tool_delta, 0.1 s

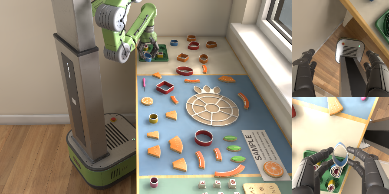R 24 762 1423, 0 100 0, -95 0 -30, 32, tips 18 -24 146, 18 24 146, -18 24 146, -18 -23 146. L -174 758 1669, 0 100 0, 70 0 -71, 126, tips 18 74 147, 18 -74 147, -18 -74 147, -18 74 147. Base. Camera 825, 1 60 80, 100 -2 0

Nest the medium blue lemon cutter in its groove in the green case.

R453488497500500506497t500500499i500498499m500498499r500503499 L500500500 B500500500
